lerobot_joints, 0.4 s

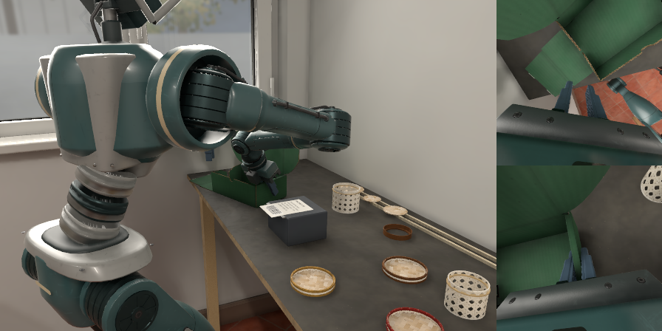R joints 73 21 -100 101 38 -80 98, 493 -49 38, 53 -7 -85, -14 -99 0, 9. L joints 56 39 -54 98 67 -104 -12, 480 203 114, 1 -4 -100, -86 -52 1, 26. Torso joints 342. Base. Camera -416 -701 454, 74 61 -29, 63 -78 -2
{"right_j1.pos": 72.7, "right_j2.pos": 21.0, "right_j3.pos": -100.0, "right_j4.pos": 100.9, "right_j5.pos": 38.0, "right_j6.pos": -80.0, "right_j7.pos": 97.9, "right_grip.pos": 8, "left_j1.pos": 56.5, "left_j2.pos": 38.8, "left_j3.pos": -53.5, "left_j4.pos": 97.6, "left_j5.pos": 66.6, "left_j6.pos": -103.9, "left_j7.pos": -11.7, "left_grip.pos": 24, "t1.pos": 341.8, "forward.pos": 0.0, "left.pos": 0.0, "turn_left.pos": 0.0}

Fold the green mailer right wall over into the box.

{"right_j1.pos": 73.2, "right_j2.pos": 29.0, "right_j3.pos": -102.2, "right_j4.pos": 108.5, "right_j5.pos": 36.4, "right_j6.pos": -79.5, "right_j7.pos": 100.1, "right_grip.pos": 6, "left_j1.pos": 57.7, "left_j2.pos": 41.2, "left_j3.pos": -56.0, "left_j4.pos": 96.9, "left_j5.pos": 67.5, "left_j6.pos": -102.2, "left_j7.pos": 3.6, "left_grip.pos": 15, "t1.pos": 342.0, "forward.pos": 0.0, "left.pos": 0.1, "turn_left.pos": 0.0}
